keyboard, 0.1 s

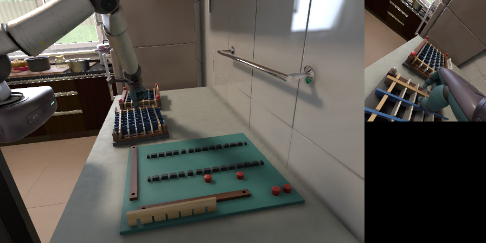R -249 368 1067, -2 100 9, -12 -9 99, 14, tips 15 26 124, 15 64 126, 7 44 69, -9 40 61, -21 39 57. Base. Camera 437, -3 40 92, 100 6 0

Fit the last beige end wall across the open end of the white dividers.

> d5 r12 s14 z5 index -1 -1 1 middle 0 -1 2
